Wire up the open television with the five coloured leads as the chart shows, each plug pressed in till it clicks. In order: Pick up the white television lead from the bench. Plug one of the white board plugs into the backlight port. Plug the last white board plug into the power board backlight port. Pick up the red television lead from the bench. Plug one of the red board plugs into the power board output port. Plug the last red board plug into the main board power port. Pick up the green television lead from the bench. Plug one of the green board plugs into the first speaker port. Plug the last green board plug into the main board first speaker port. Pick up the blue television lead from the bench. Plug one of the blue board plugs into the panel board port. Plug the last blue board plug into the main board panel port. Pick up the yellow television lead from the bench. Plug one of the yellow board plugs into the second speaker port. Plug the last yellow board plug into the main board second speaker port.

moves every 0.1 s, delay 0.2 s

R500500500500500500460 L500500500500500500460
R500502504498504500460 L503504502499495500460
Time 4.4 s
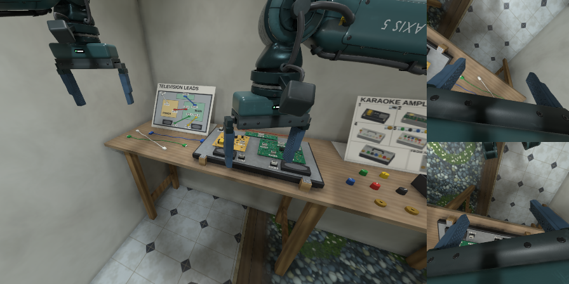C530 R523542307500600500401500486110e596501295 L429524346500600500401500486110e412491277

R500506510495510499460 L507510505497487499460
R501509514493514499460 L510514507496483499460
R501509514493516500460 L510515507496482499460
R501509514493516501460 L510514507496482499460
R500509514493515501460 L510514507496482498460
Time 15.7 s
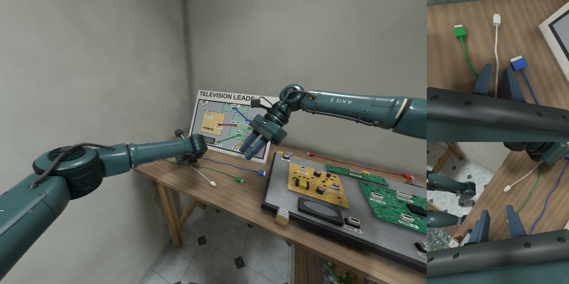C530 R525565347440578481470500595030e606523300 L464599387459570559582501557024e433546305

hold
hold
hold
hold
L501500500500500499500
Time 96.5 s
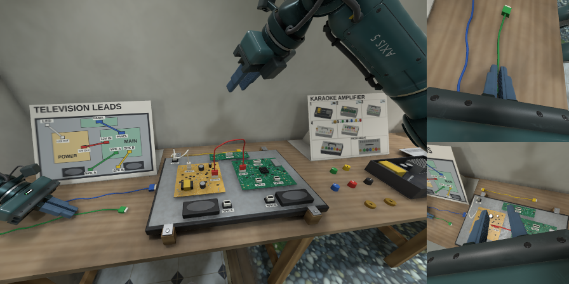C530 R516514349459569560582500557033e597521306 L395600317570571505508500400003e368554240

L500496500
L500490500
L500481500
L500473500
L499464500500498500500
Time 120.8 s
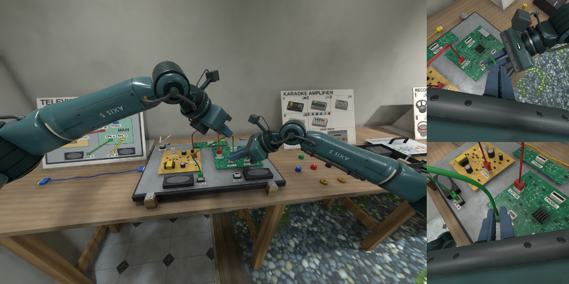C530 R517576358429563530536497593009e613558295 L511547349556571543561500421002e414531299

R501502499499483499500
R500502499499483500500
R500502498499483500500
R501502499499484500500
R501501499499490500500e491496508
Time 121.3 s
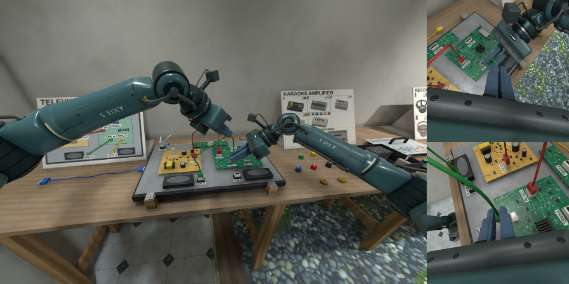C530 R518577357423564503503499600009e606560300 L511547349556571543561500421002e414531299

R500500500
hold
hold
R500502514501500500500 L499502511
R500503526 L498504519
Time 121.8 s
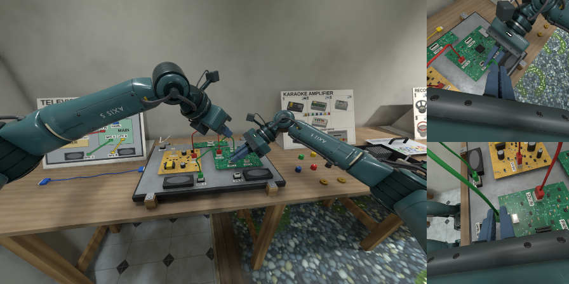C530 R518578357424564490488500599009e602560303 L511548349556571543561500421002e414531299

R499504520 L499505518
R499504507 L500504512
R499504500 L500503505
R499504499 L499504501
R499504499 L499504500
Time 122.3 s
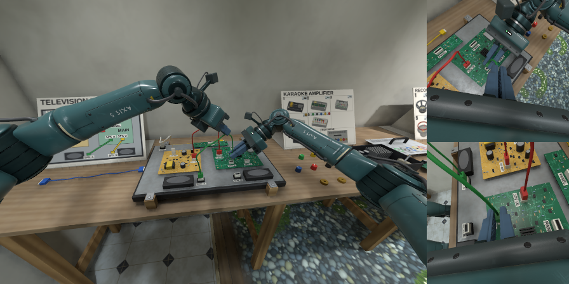C530 R518579365423564491487500599009e597559307 L511549356556571543561500421002e416533300

R499503499 L500504500
R499503499 L500504500
R499504500 L500504500
R500504499
R500505499 L500501500
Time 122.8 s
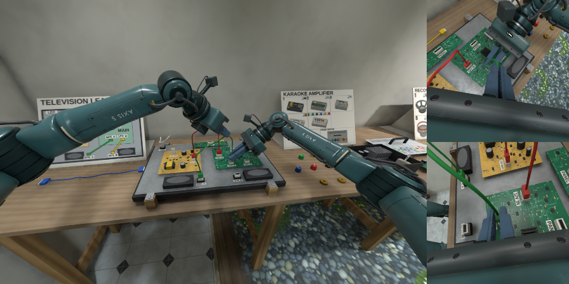C530 R517581364423564491488499599009e597560307 L510552356556571543561500421002e416534300

R502504499
R503504499
R505504500
R505505500
R503506500
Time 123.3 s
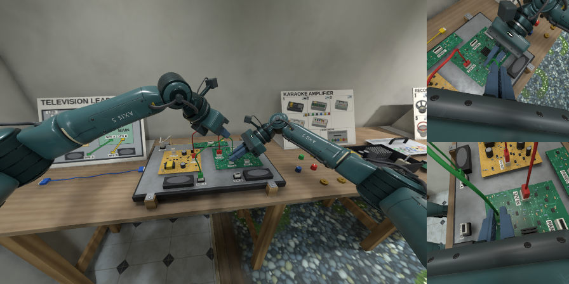C530 R517582364423563491488499599009e598561306 L510552356556571543561500421002e416534300

R501507499
R499508499
R498509499
R498510499
R498510499
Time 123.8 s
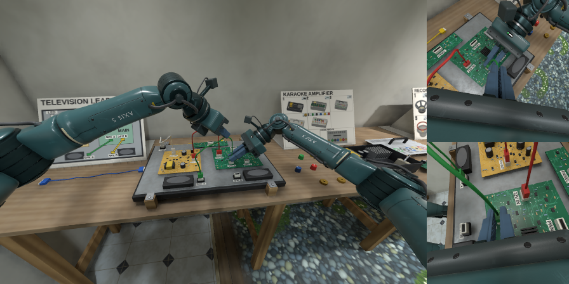C530 R517582365423563491488498599009e597561306 L510552356556571543561500421002e415534300

R500511499499499499500
R502512499
R501512499
R500510499
hold
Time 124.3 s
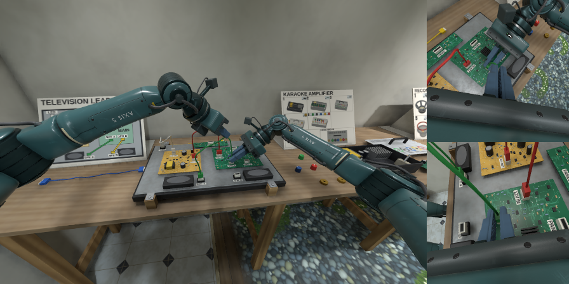C530 R517583365422562491487498599009e597562307 L510552356556571543561500421002e416534300

hold
hold
hold
L501501502
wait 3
R501512500
R501514500
R500515500
R499515499
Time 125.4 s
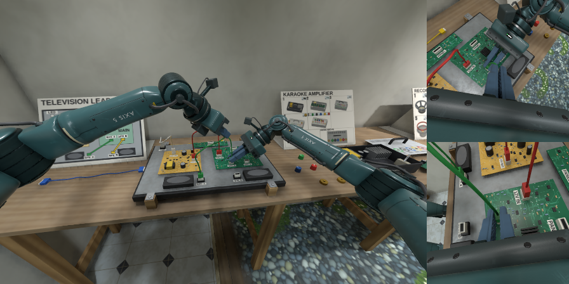C530 R517583365422562491487498599009e597562307 L511552356556571543561500421002e416535300

hold
R500515500
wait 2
R500509500
R501504500
R502501500
R503499500
R504499500 L500500500
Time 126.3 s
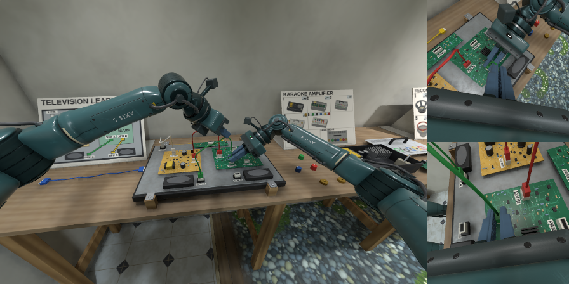C530 R517583365423563490487499599009e597562307 L511552356556571543561500421002e416534300

R504498501
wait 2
R502500500
R500501500500501499512 L500500500500500500526
R500502500
R500502500500500500500
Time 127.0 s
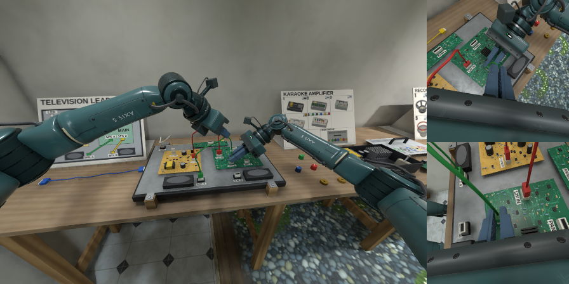C530 R517583364423563490487499599009e597562307 L510552356556571543561500421002e416534300

hold
hold
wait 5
L500500499
hold
hold
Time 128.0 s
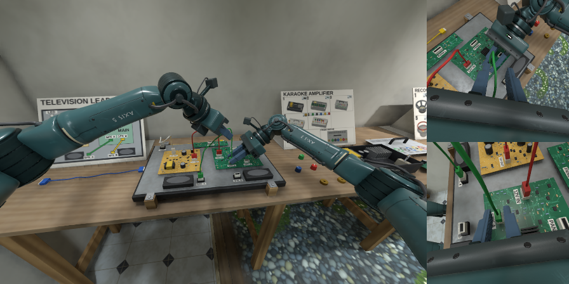C530 R517584364423563491487499599021e597562306 L510552356556571543561500421028e416534300

hold
R516487502500500500521 L494484495
R532473504 L488468491
R532466504 L484466489
R525468503 L481474489500501500500
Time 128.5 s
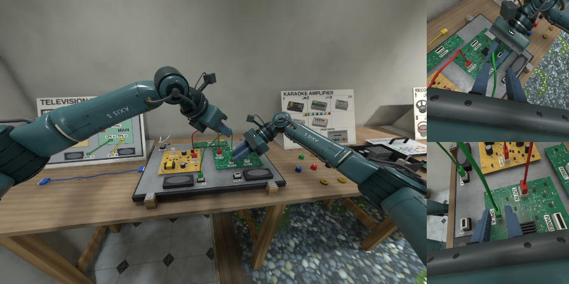C530 R522579365423563491487499599029e598561306 L508547355556571543561500421028e415533299

R516473501 L475486490500502500500
R509479499499501500500 L469497490500503500500
R503485498 L461507489499504500500
R500491497500501499500 L456513489499505500500
R499494496 L454516489500506500500
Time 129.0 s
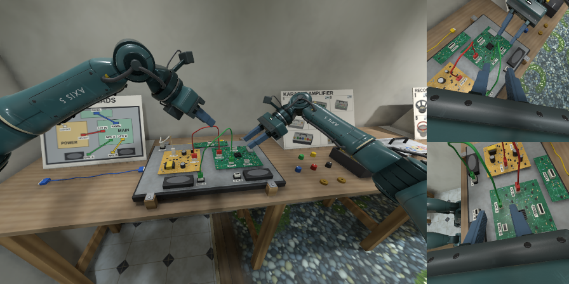C530 R532565366423563491488500599042e602553305 L494538349558571541558500419028e405530294

R500495496500501500500 L454516488500506500500
R499494497 L455516488500505500500
R499494497500501500500 L455516488500505500500
R499494496500502500500 L454517489500505500500e473511467
R499494496 L454517489499505501500
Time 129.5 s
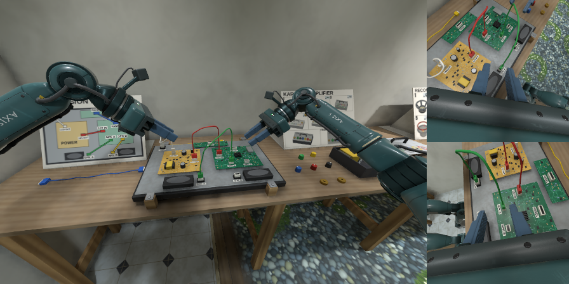C530 R532561364423564492490500599042e603552304 L469547342562570535550500413028e386540280

R499494496500501500500 L454516488499505501500
R499494496 L454516489500505500500
R500494496500501500500 L453516489500506500500
R499494497500501500500 L454516489500506500500
R499494497500501500500 L454517489500505501500
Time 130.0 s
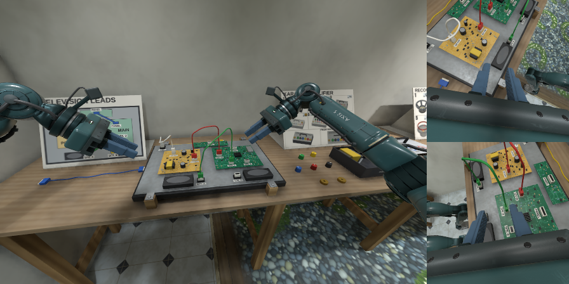C530 R531557361423564494492500600042e605551303 L443556335565570529541500409028e373546261

R499494496 L454516489500505501500
R499494496500501500500 L453516489500505500500
R499494496 L454517489500505500500
R500494497500501499500 L454517488500505501500
R500494497500502499500 L453516488499505501500
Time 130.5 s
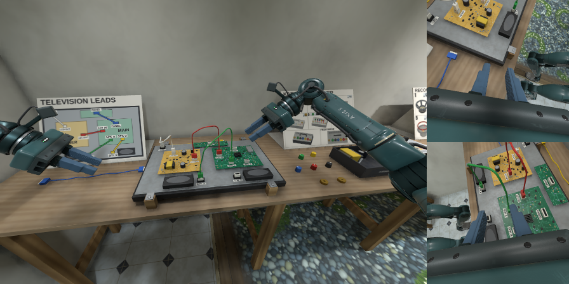C530 R531554359423564496494500600042e606550302 L417565328567570522531500405028e368548246

R499494496 L454516489499506500500
R499494496 L456516490500505500500
L474510494500503501500
L492503498
R500500500
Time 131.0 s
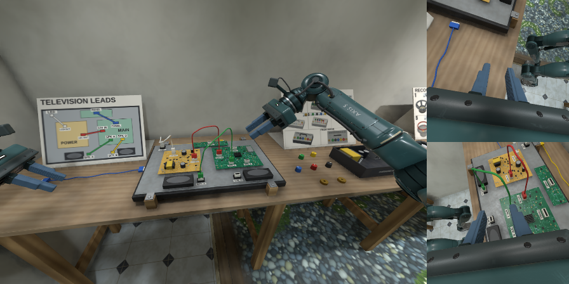C530 R531551357424565497496500600042e607549302 L392574322569570516522500402028e367549241

L501500500500500500500
hold
L500500500 B501500500
B509500500
B522498501
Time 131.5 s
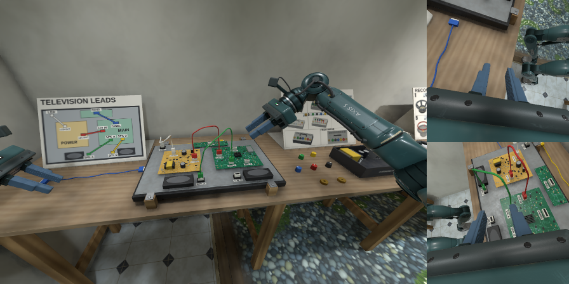C530 R530551357424565497496500600042e607548302 L392574321569571515521500402028e367549241

B537497501
B548496502
B554495502
B555495502
B551496501
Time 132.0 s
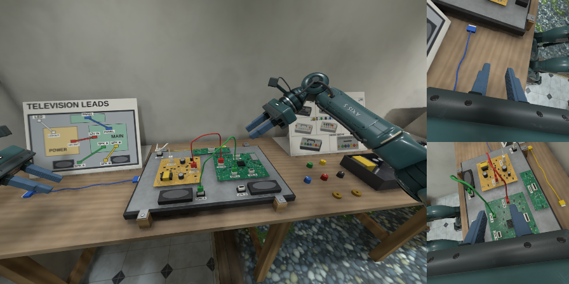C530 R530551357424565497496500600042e607548298 L392574321569571515521500402028e367549238

B542497501
B529498501
B513499501
hold
hold
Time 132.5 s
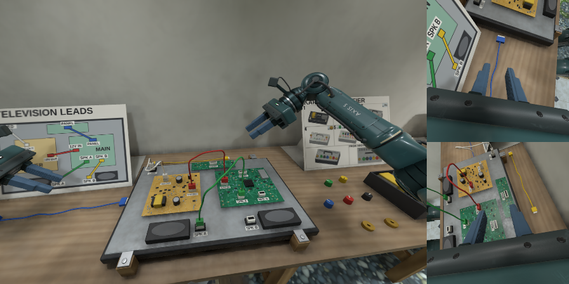C530 R530551357424565497496500600042e607548300 L392574321569571515521500402028e367549240

R500500500500501500500
R500501501
hold
hold
L497517500
L494532500500501500500
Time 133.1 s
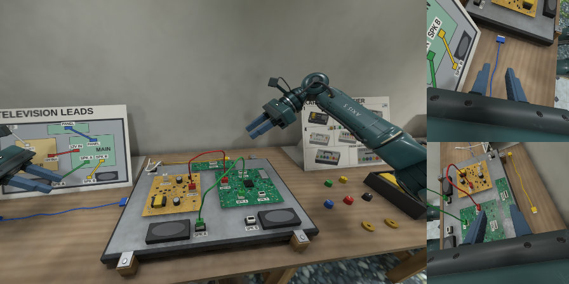C530 R530551357424565498497500600042e607549302 L392574321569571515521500402028e367549241

L495523500
L499507500
hold
hold
hold
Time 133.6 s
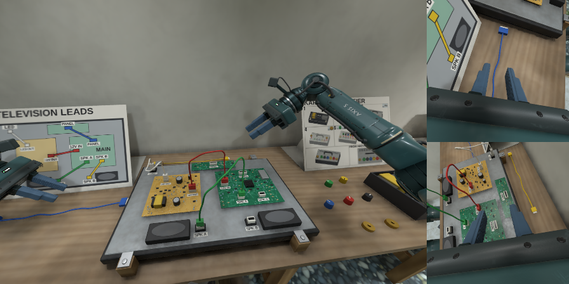C530 R530551357424565498497500600042e607549302 L390583321569571514520500402028e367551240

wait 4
L504512500
L508524501
L509529502
L508528502
L505521501
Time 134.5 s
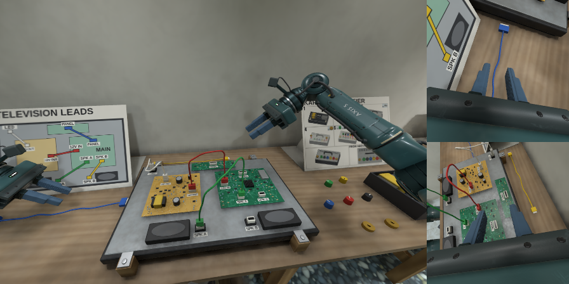C530 R530551357424565498497500600042e607549302 L392588322569571514521500402028e367552240

L501515500
L499511500500499500500
L500508500
hold
L500501500
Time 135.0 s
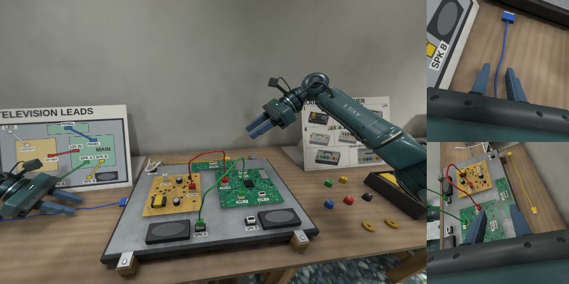C530 R530551357424565498497500600042e607549302 L394599322569571515521500402028e368554240

hold
hold
L500502500
L500504500
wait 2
L500502500
L500501500500500501471
L500500500
hold
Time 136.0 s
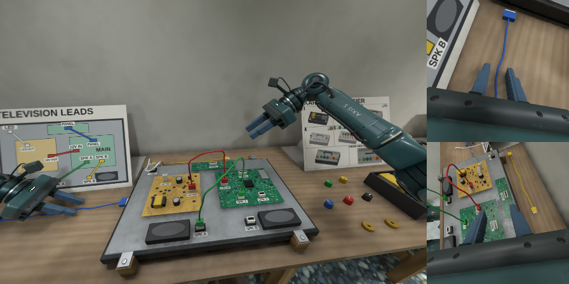C530 R530551357424565498497500600042e607549302 L394600322569571515521500402029e368555240

hold
hold
hold
L500499500
L500495500
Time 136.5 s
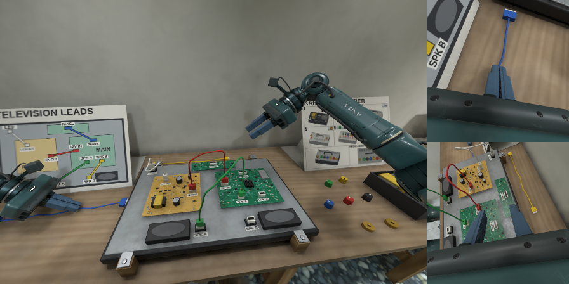C530 R530551357424565498497500600042e607548302 L394600322569571515521500402001e368554240

L500490500
L500481499
L500472499
L500462500500499500500
L500455500500498500500
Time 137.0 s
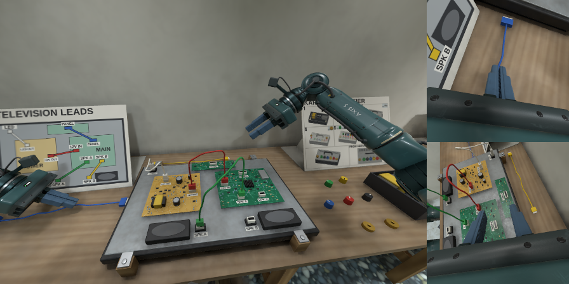C530 R530551357424565498497500600042e607549302 L394593322569571515521500402001e368553240

L500451500500497500500
L499450500500496499500
L500450500500496499500
L501450501500495500500
R501499500 L504452503500494500500e501490511
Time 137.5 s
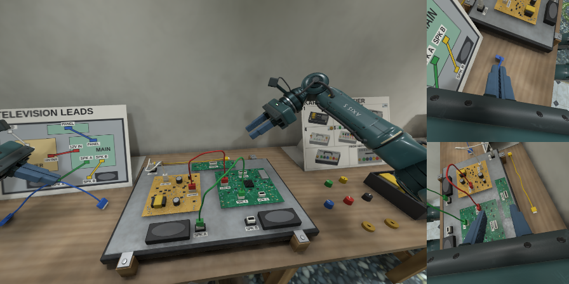C530 R530551357424565498497500600042e607549302 L394567322568571519527500404001e367549240

R501497500 L509455506500494500500e502489514
R502495500500501500500 L515459511500493500500e503490517
R503494500 L522464515500492500500
R503492500500502500500 L528469518500491500500
R504490500 L533471522500490499500
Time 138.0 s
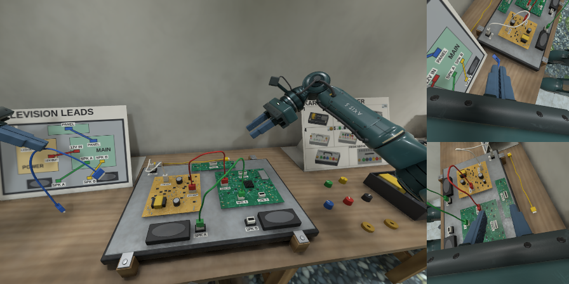C530 R531550357424565498497500600042e608548301 L399543326565571527538500408001e368544246

R504489500500502500500 L536473524500489499500
R504490501500502501500 L536475524500489500500
R505490500500502501500 L536474524501489500500
R505490500500502500500 L536474524501489500500
R504489500500502500500 L535474524500489500500
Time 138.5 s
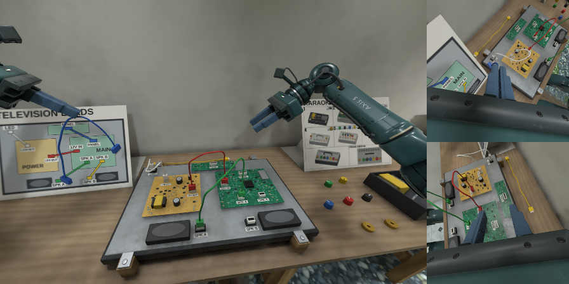C530 R533544357423564501501500600042e608546301 L418527339558571539556500417001e373539260

R504490500500502500500 L533476522500490500500e519478523
R503492500 L529480519501492500500
R502493500500501500500 L523483515501493499500
R501495500 L515488511500495499500
R501497500 L509493506500497500500
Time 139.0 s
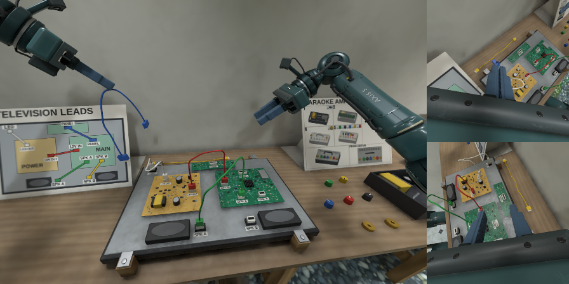C530 R535539357423564503504500600042e609544301 L436514351550571550570500429001e383527274

L504497503
hold
R500500500
hold
hold
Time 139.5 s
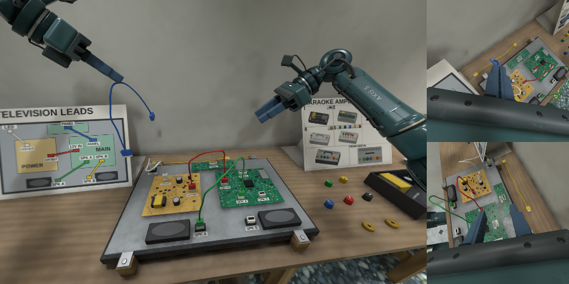C530 R536537357423564504505500600042e609543301 L439511353548571552573500432001e387524278

hold
hold
R501501499
hold
hold
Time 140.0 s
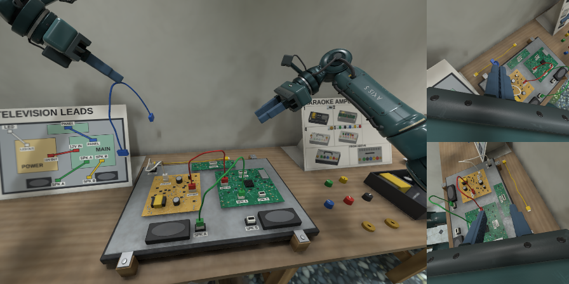C530 R536537357423564504505500600042e609543301 L439511353548571552573500432001e387524278

hold
R500499500
R500494500e500494500 L500495500e499495500
R500486500e500485500 L500487500e499487500
R500480500e501479499 L500480499e499480499
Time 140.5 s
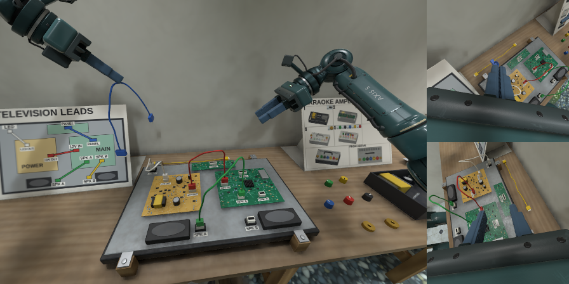C530 R536537357423564504505500600042e609543300 L439511353548571552573500432001e387525277

R500478500e500477500 L500477500e500478500
R500479500e500478500 L500478500e500478500
R500483500e500483500 L500483500e500483499
R500492500e501492500 L500492500e499492499
hold
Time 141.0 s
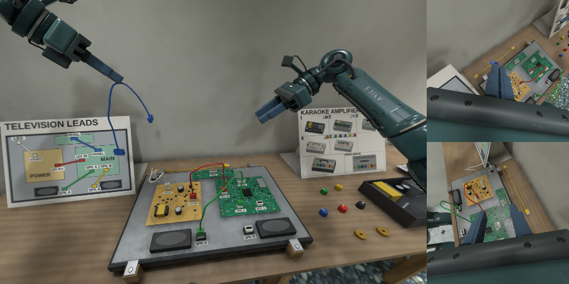C530 R536538357423564504505500600042e609544300 L439511353548571552573500432001e387526278

hold
hold
hold
hold
R499502500 L504501501500498500500
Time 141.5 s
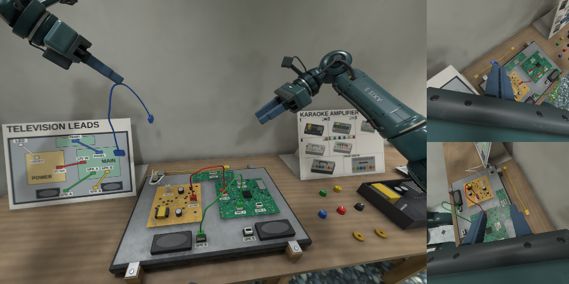C530 R536538357423564504505500600042e609543300 L439512353548571552573500432001e387525277

R497504500500501500500 L508503502500496500500
R495508499 L515506504500494500500
R492511498500501500500 L522509506500492500500
R490515498 L530511508500489500500
R488518498500502500500 L535513509500486500500
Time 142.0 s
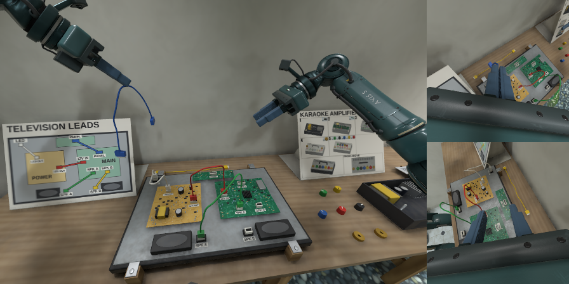C530 R535540357424564504506500600042e609544300 L443513354545571554577500436001e387525278

R486522498 L540515510500483500500
R484523498500502500500 L544517511500482500500
R484524497500502500500 L545517512500482500500
R484524497500502500500 L545517512500482499500
R484524497500502501500 L545518512500481499500
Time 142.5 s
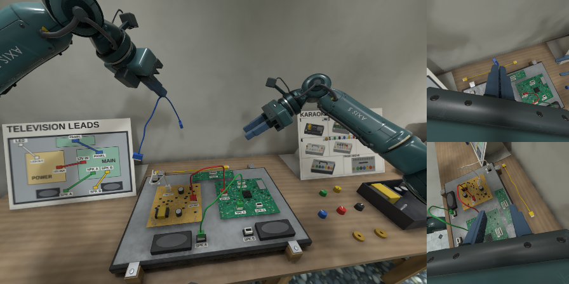C530 R526552356424565507509500600042e610549299 L466522361525571566593501463001e397522286

R484524497500502501500 L544517512500481500500
R485526497500502500500 L542516511500483500500
R487527497500502500500 L537515509500485500500
R489528498 L530512507500487500500
R491527499500501500500 L524508506501490500500
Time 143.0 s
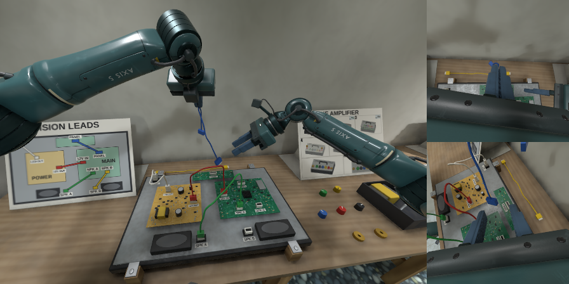C530 R518566354424564510513500599042e609555299 L490531367502571570600500497001e422517298

R494524498 L517506504501494500500
R496521498 L510504503500496500500
R499515500 L504501501
R499510500
R500505500 L500500500
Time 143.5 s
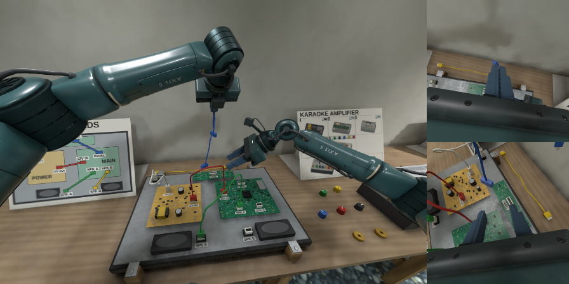C530 R514578353424564511514500599042e609560298 L500535370491571570599501512001e439516301

hold
hold
R500500500
hold
hold
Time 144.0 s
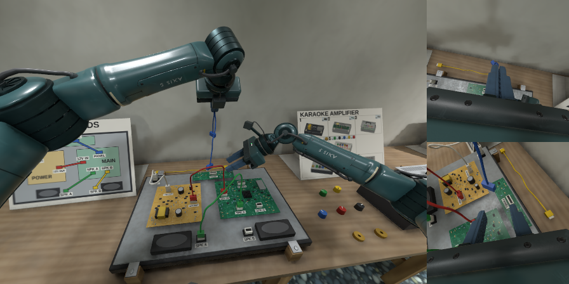C530 R514581353424564511514500599042e609562297 L500535370491571570599501512001e439516301

hold
hold
hold
hold
hold
